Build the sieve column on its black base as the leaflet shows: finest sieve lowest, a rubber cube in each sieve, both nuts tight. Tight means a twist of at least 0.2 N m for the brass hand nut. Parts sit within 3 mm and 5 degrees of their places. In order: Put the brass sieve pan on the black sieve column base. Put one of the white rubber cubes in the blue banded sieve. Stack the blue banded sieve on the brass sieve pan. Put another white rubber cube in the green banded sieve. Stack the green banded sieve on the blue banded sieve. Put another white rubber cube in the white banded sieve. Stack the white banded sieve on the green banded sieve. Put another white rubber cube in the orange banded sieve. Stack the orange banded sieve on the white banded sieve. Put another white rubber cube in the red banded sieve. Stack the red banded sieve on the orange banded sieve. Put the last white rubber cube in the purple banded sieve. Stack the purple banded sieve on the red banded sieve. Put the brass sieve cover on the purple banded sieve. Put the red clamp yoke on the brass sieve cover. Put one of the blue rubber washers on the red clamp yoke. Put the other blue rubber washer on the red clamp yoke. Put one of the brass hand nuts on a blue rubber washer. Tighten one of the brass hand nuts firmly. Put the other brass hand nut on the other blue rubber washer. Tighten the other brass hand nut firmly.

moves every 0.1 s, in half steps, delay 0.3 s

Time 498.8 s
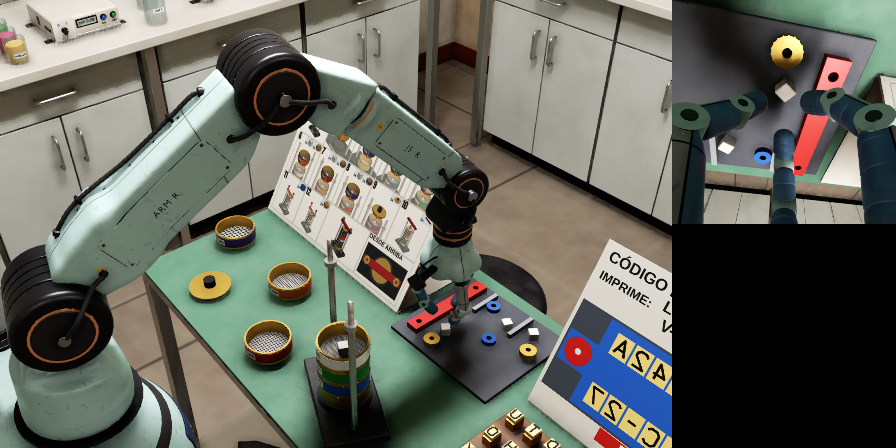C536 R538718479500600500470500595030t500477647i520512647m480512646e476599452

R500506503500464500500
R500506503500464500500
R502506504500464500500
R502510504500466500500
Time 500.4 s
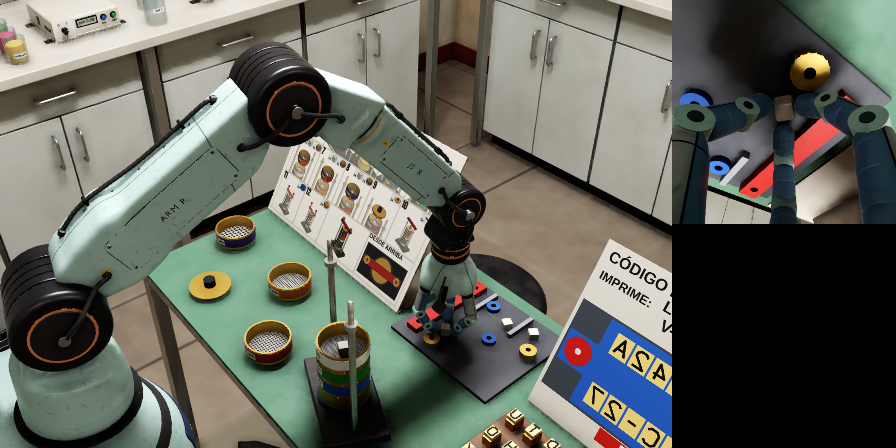C536 R538727479500600500431500572022t500481646i516509646m484509646e479604454

R500500500t500499500i501500500m504498500
Rm502499500
R500490500t500505498i495497498m503498498
R500474500t500506498i494497497m504497497
R489456503500504500500i495498498m503498498
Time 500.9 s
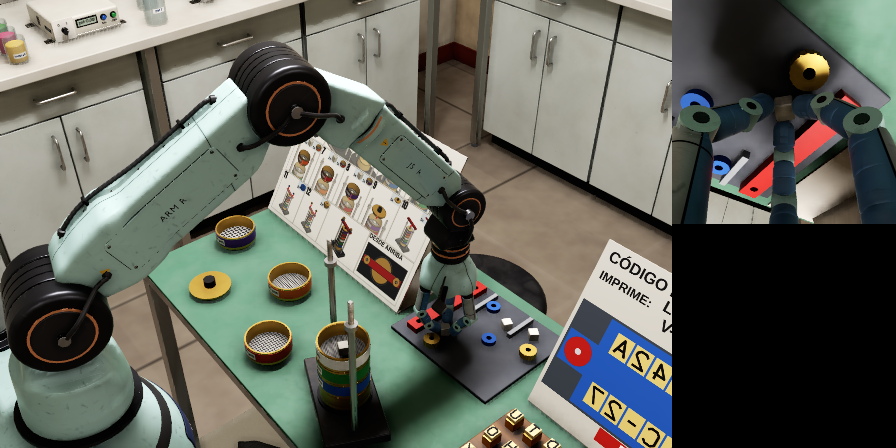C536 R538726479500600500431500572016t500482647i514508647m487507647e479604454

R472446510500512500500i498499499
R450448520500520500500t500502501i500500502m501500502
R432462528500528500500i500500502
R421478537500534500500t500503501i499499501m502499501
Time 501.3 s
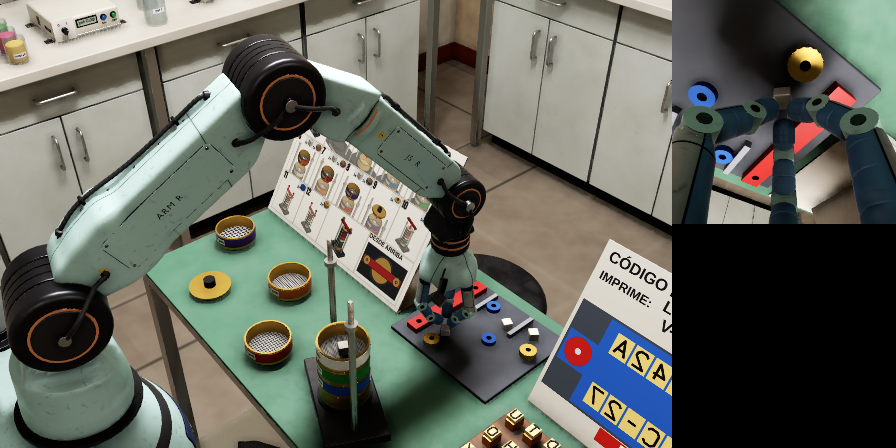C536 R536719480500600500433500574006t500487645i509506645m491505645e474597453

R417488541500536500500t500504500i497498500m504498500
R416496545500534503500t500504500i496498500m504497500
R416504551500532503500t500504500i496498500m504498500
R415508553501534501500t500504500i496497500
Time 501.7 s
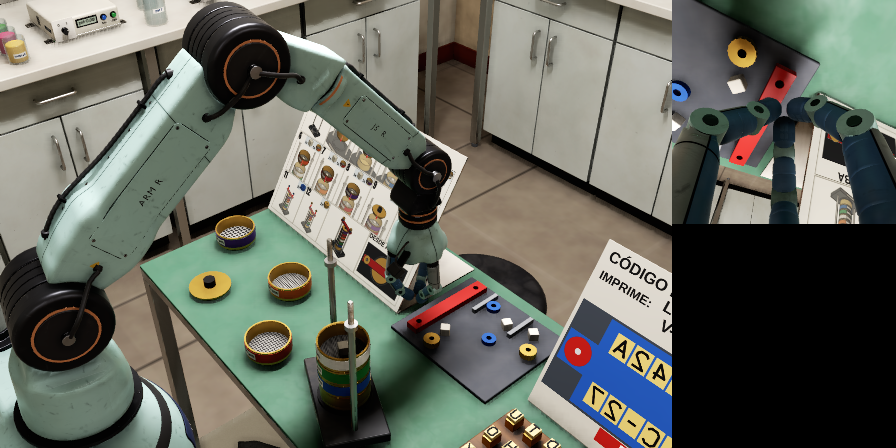C536 R521712487501600500451500587004t500490646i509505646m492505647e464588455

R413506551501534501500t500504498i495497497m506496496
R413506548501532501500t500507496i491495495m510494494
R410506546501534501500t500508496m510494494
R412504544501534501500t500507497
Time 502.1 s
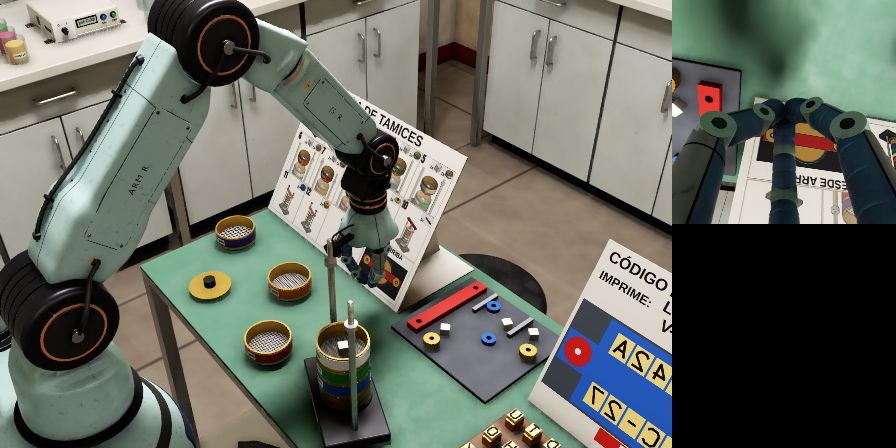C536 R503713497501600500475500597000t500492648i507504648m494504648e455585460

R410504543501534501500
R421504540501530501500
R437504532501524501500
R459502522500516503500
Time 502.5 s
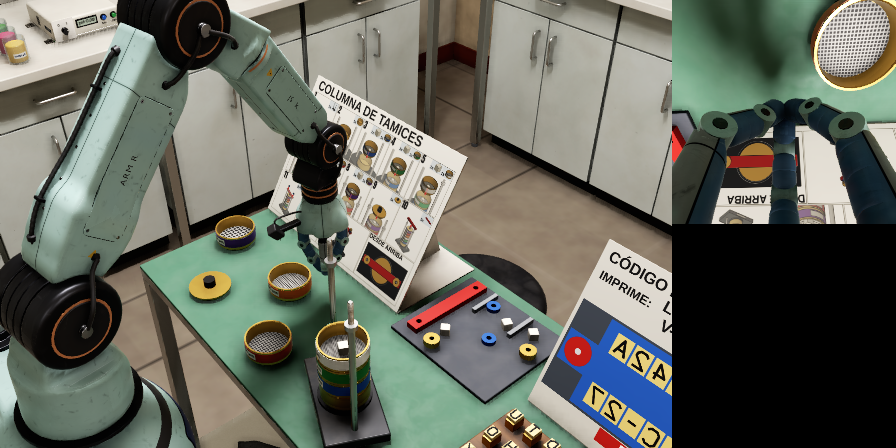C536 R483714507501600500500500600000t500493647i507504647m494504647e446582465

R482500511
hold
R501500499500500500500
hold
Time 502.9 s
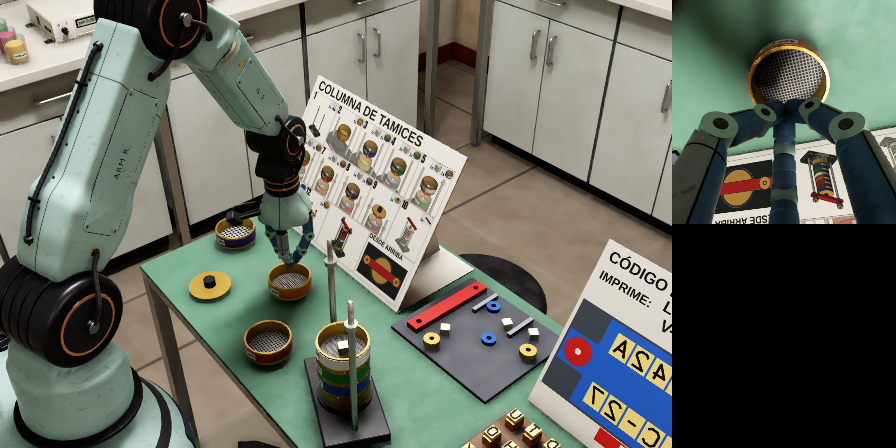C536 R471714513500600500515500599000t500493647i507504647m494504647e442582468

hold
R530500484500490500500t500505497i493496496m507495496
R561498469500478500500t500496499i501501498m499500498
R583496456500470500500t500488499i510506499m489506499
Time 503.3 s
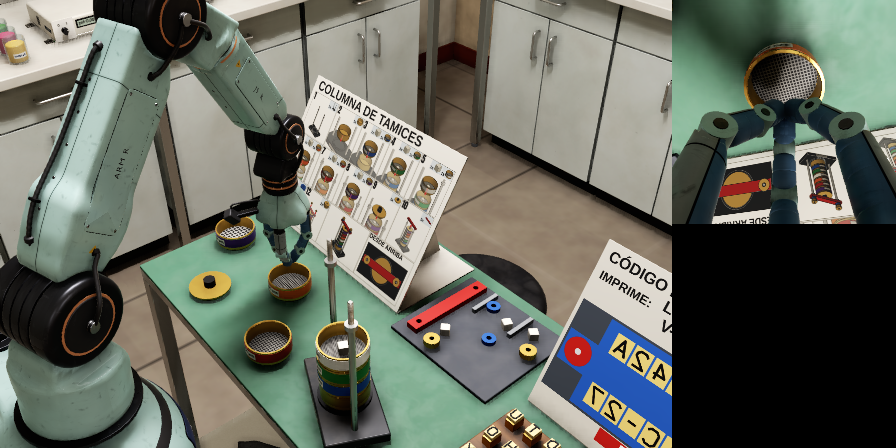C536 R471714513500600500515500599000t500493647i507504647m494504647e442582468

R594494450500466500500t500485500i513508500m486508500
R598494448500464500500
R598494448499464499500m494504500
R596494447499464499500
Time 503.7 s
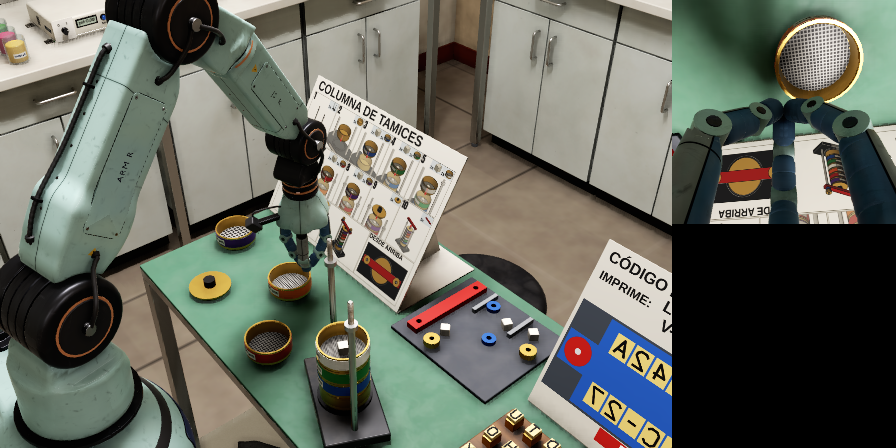C536 R485714506500600500498500600011t500485646i511506646m489506646e450583463

R595496445499464499500
R593500438499464499500
R592504437499464499500
R594512447499464499500
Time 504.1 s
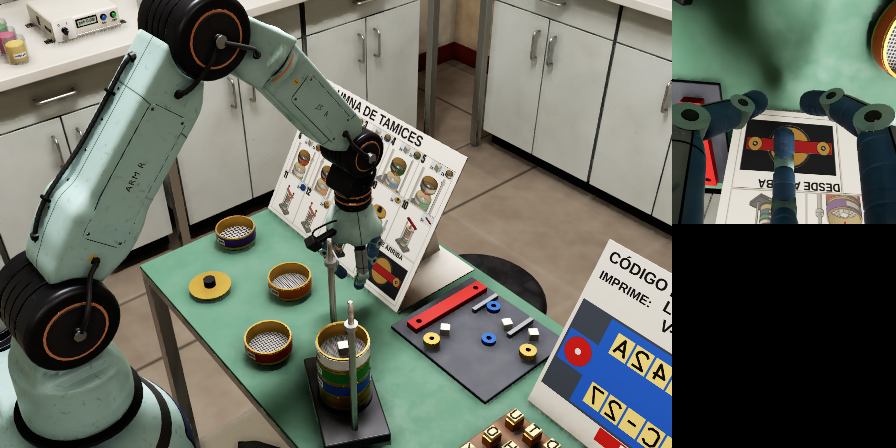C536 R503712496499600501475499597029t500477647i520511647m481511646e457585459

R597520458499464499500
R585524474499470499500
R566522489500478497500
R534514498500488497500
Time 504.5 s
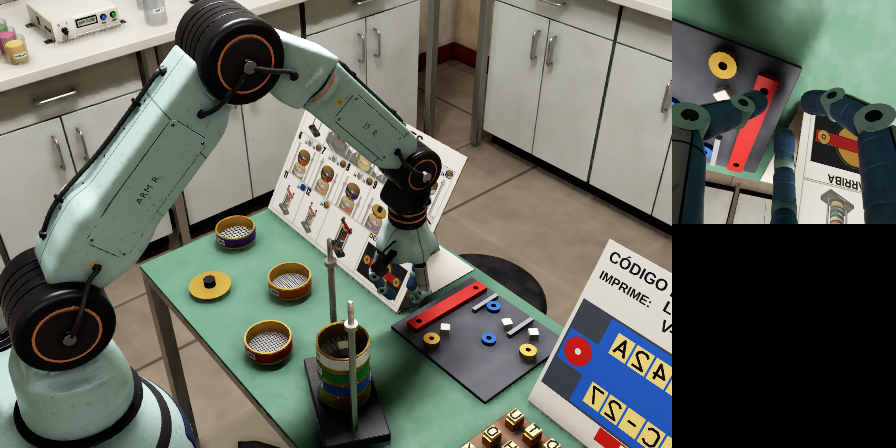C536 R526714483499600500447499585030t500477647i520512647m481512646e471594453

R511504499
hold
hold
R499508499500506500500
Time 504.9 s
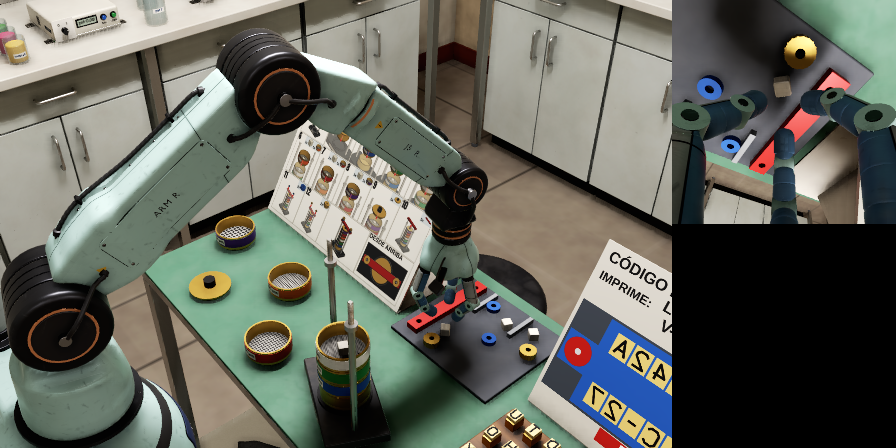C536 R538718480499600500435500576030t500477647i520512647m480512646e476599453

R497516497500514500500
R497526497500514500500
R499532499500510500500
R500532500500506500500
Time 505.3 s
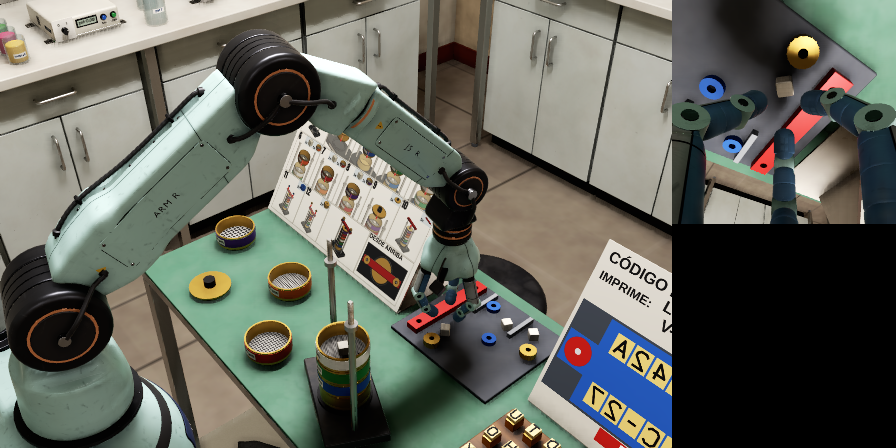C536 R538719480500600500438500578030t500477647i520512647m480512646e477600453

R501524499t500504500i497498500m503498500
R500514497t500504499i495497498m504498499
R500506497t500503500i497498500m502498500
Rt500503499i496498499m503498499
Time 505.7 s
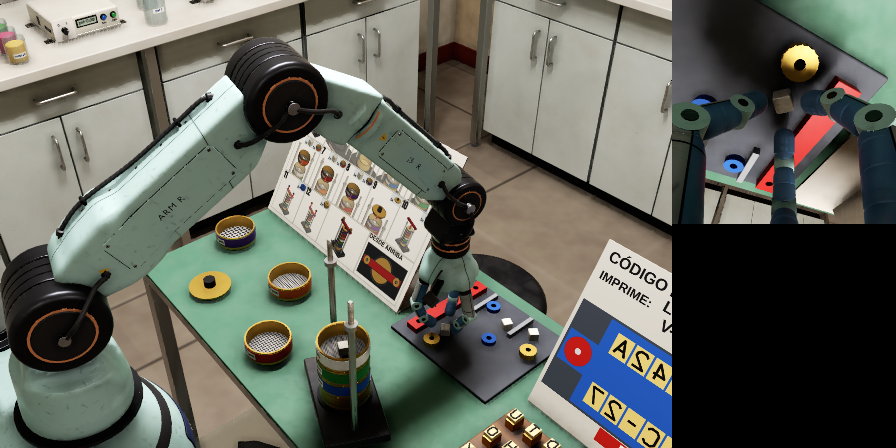C536 R538725480500600500443500582030t500477647i520512647m480512646e478603454

Rt500504501i498498501m503498501
Rt500504500i497498500
Rt500504500i497498500m503498500
Rt500500499i500501500m505497500
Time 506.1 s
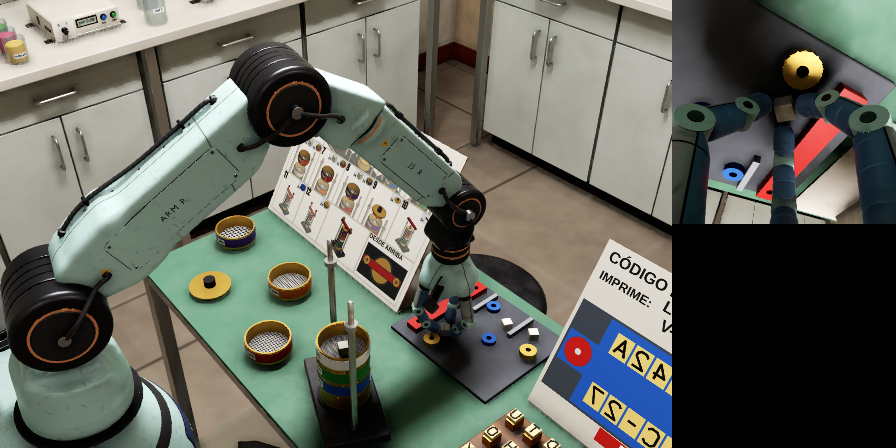C536 R538727479500600500443500582021t500481646i516509646m484509646e479604454

Rt500502499i499499499m502499499
Rt500505498i494496497m505497497
Ri494496497m504498497
hold
